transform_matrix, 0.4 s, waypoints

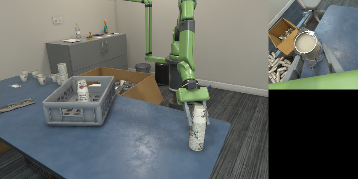R 501 280 95, 56 45 -69, 63 -78 0, 51. Camera 1134 443 491, -76 -52 -38, -55 83 -3
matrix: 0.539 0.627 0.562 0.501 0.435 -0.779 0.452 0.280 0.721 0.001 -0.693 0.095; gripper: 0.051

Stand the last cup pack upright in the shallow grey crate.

matrix: 0.599 0.497 0.628 0.485 0.343 -0.867 0.360 0.146 0.723 0.000 -0.690 0.168; gripper: 0.048
